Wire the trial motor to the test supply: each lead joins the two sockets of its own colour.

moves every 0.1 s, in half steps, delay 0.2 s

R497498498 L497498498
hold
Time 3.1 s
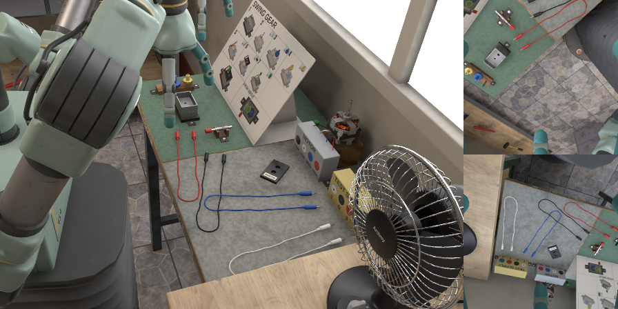C540 R478611426500600500490500599142t500418647i571541647m429541647e462569359 L487614506500600500510500401142t500582647i571459647m429459647e429587531

hold
L498496496
R498498496
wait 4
R496498495 Lt500499500i499501500m501500500
R496500482500502500500 L500498490498504499500t500491500i492505500m508505500
R497500463500504500500 L505500479495508497500t500488500i490506500m510506500
R495502435500508500500 L519506462490516493500t500489500i490505500m510506500
R492506411500510500500 L537510448485520490500t500492500i490505500m509505500
R492508394500512500500 L553516429478524487500t500494500i490505500m510506500
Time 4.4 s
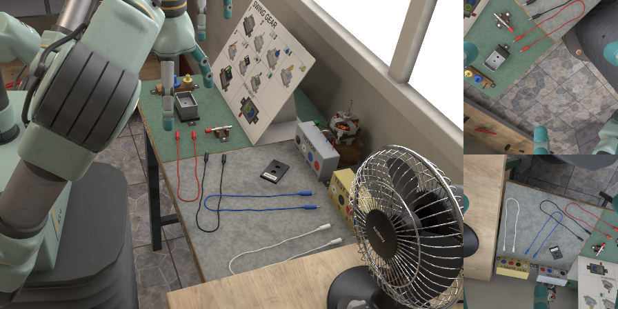C540 R477611423500600500491500600142t500418647i571541647m429541647e462569357 L487614504501600498508498400128t500572647i562464647m438464647e430588531

R491508385500514500500 L560516415470526484500t500495500i491506500m510506500
R492508384500514500500 L564512400461524482500t500495500i491506500m510505500
R489508384500514500500 L562506392455520480500t500493500i490506500m510506500
R489508384500514500500 L559498383450514481500t500492500i490506500m510506500
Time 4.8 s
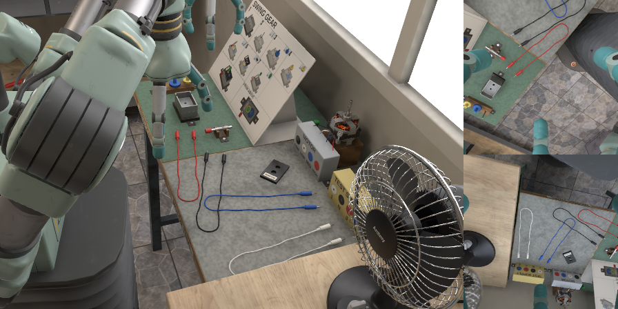C540 R477612406500600500498500600142t500418647i571541647m429541647e461571342 L496617493507599485494486401105t500564647i551470647m449471647e438593532

R490508383500514500500 L557490376446510483500t500492499i490506498m510506498
R490510383500514500500 L553480373440504487500t500492500i490506494m510506494
R490510383499514502500 L553470373437500489500t500491500i490506490m510506490
R492510384497514500500e479546409 L551458377433494491500t500491500i489506488m511506488
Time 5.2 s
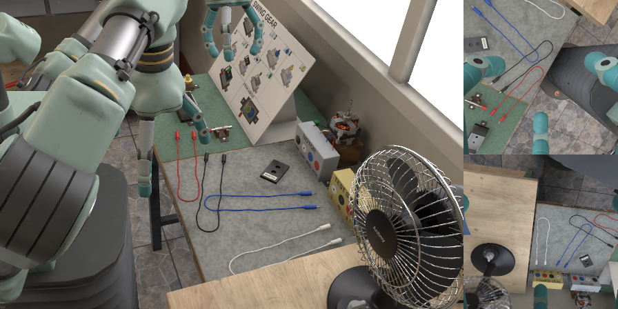C540 R475614388500600501506499600142t500418647i571541647m429541647e457574325 L506617473514590458483461410081t500555647i539477646m461477646e449602532

R491508385497514500500 L552448382430490495500t500489494i490506491m510506491
R491508385498514499500 L553438391428486501500t500488490i490505495m509505495
R491508385500514500500 L556430400426482504500t500488488i497501498m502501498
R490508387500514500500 L559424414424476510500t500488491i496502500m504502500
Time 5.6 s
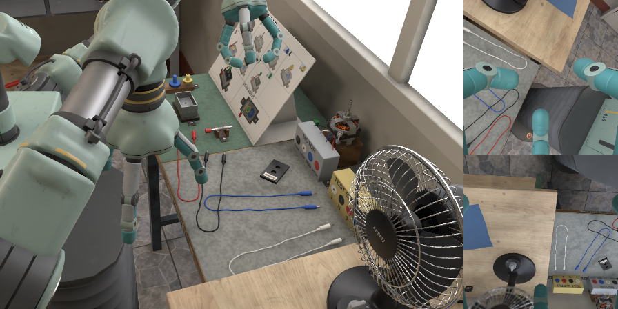C540 R474616369500600500514500599142t500418647i571541647m429541647e452581309 L515610452519568430483432429052t500542644i526485633m474485633e460611530

R489508394500514500500 L562422426425472513500t500491495
R489506411498512499500 L569422444424468520500t500493498
R493504434498508499500 L575424460427466524500t500499501i499501499m501501499
R495502459 L578434477430466526500t500499500i491506494m509506494
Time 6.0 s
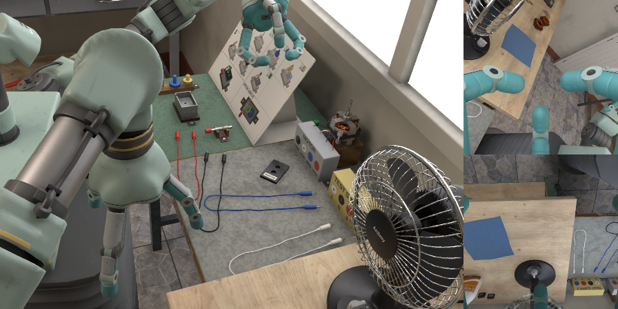C540 R473618351500600501522499598142t500418647i571541647m429541647e444589296 L526597438527536411495408461036t500528633i522487633m478487633e468620526

R496500482499502502500 L573444491437468526500t500505500i500500499m500500499
R498498496 L559460500451472521500t500496498i499501500m501500500
L542472503466480517500t500497500i504497503m496497503
L522484503480488510500t500496500
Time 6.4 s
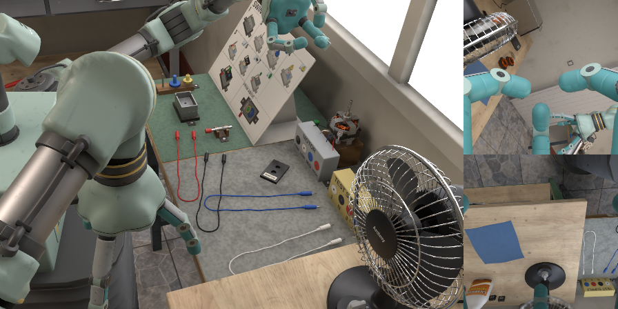C540 R473618344500600500524500597142t500418647i571541647m429541647e440592291 L539586433541507409513401499030t500529633i518490630m482490630e474626523

hold
L502496501
R497498500
hold
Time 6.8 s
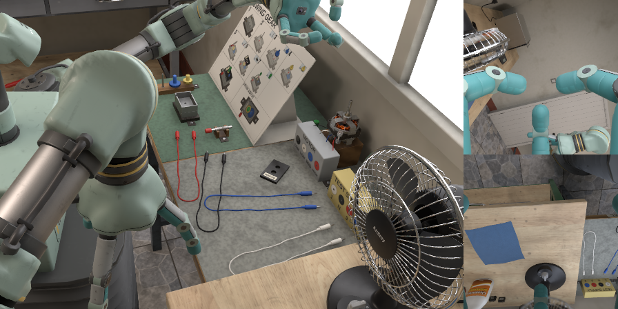C540 R473618344500600500524500597142t500418647i571541647m429541647e440592291 L543583434547499412519403512032t500525633i520488633m480488633e474628522

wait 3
R494496501 L494496501
L492496501
hold
R496496502 L494496501
hold
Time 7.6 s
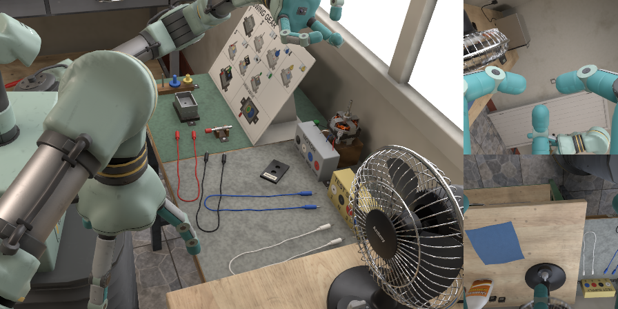C540 R473618344500600500524500597142t500418647i571541647m429541647e440592291 L543583434547499412519403512032t500525633i521488633m479488633e474627522

hold
hold
L496496499497500500500e500500500
L494494498e500498500
L491492496494504501500e501498498
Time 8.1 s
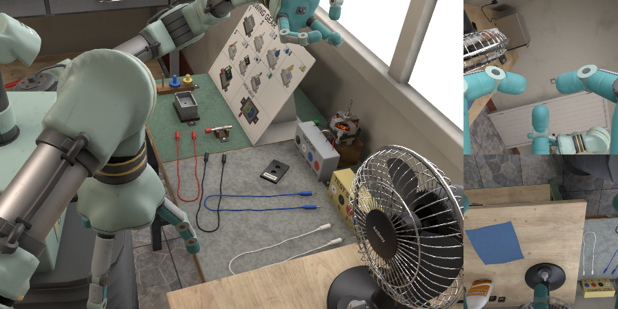C540 R472618344500600500524500597142t500418647i571541647m429541647e439592291 L543583434547499412519403512032t500525633i521488633m479488633e474627523

L489488492492506501500e502500497
L486484488488508504500e503502495
L483480486485510504500e503500495
L480476483482510504500e507502493
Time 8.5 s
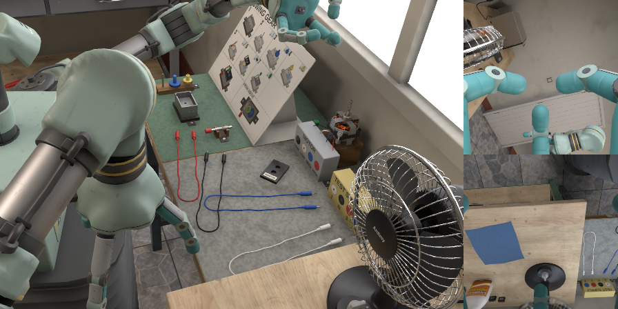C540 R472618344500600500524500597142t500418647i571541647m429541647e440592291 L542582433545496411520403515032t500525633i521488633m479488633e474627523

L478472482479512505500e509504491
L478470482478512507500e510504490
L478466482474514509500e511506488
L480464483473514510500e511506488
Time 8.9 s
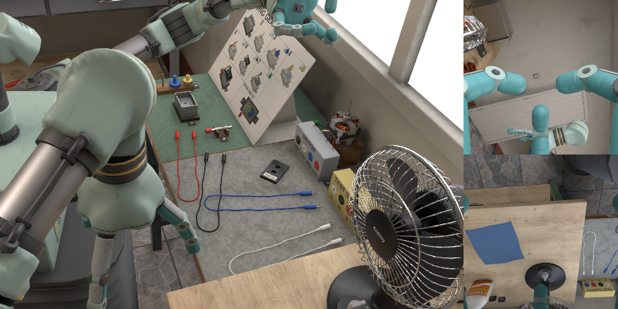C540 R472618344500600500524500597142t500418647i571541647m429541647e440592291 L539578430540488409524406523032t500525633i521488633m479488633e474627522

L482462484469514512500e511506488
L485460487467514516500e507502490
L490460490464512519500e507500490
L495458494463512521500e512506486
